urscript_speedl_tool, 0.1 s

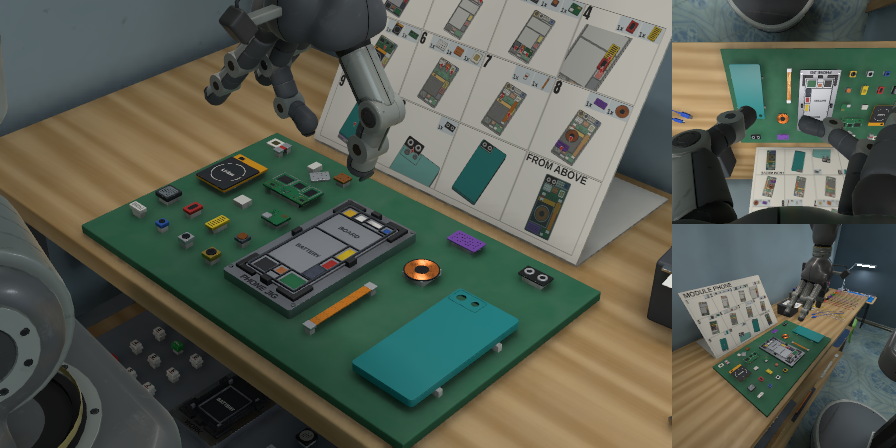R -18 460 832, 0 100 0, -66 0 75, 49, tips 0 -46 173, 30 125 157, 0 27 160, -30 125 157. Base. Camera 692, -1 55 83, 100 2 0

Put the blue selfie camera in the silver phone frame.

speedl(in_tool([0.010, 0.135, 0.060, 0.02, 0.02, -0.03]), a=5)
rq_move(194)
set_thumb([0.000, 0.045, -0.027])
set_index([0.000, 0.000, 0.000])
set_middle([0.000, 0.000, 0.000])
set_ring([0.000, 0.000, 0.000])
set_base([0.000, 0.000, 0.00])
